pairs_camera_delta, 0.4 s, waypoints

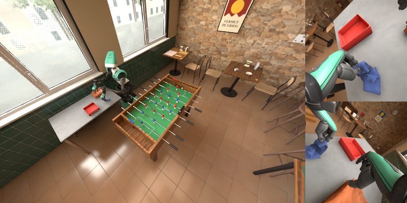R -1083 -175 1968, 2 81 59, -15 58 -80, 41, tips 15 8 125, 15 85 126, 6 44 75, -10 40 66, -21 39 59. L -910 -48 1925, 12 59 80, 61 -68 41, 0, tips 18 -44 122, 21 -60 126, 5 -56 125, -12 -50 122, -28 -52 109. Base. Camera 1436, -6 -67 -74

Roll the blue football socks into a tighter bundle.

R: position x=+0 y=+1 z=+0 rotation rx=-0.4 ry=+0.1 rz=+0.0 thumb thumb_x=+0 thumb_y=+0 thumb_z=+0 index index_x=+0 index_y=+0 index_z=+0 middle middle_x=+0 middle_y=+0 middle_z=+0 ring ring_x=+0 ring_y=+0 ring_z=-1 little little_x=+1 little_y=+0 little_z=+0 | L: position x=-18 y=+27 z=-7 rotation rx=+0.1 ry=+0.0 rz=-0.2 thumb thumb_x=+2 thumb_y=-31 thumb_z=-18 index index_x=-1 index_y=+26 index_z=-12 middle middle_x=+0 middle_y=+12 middle_z=-6 ring ring_x=+0 ring_y=-1 ring_z=+0 little little_x=+0 little_y=-1 little_z=+0 | base forward=+0 left=+0 turn_left=+0.0
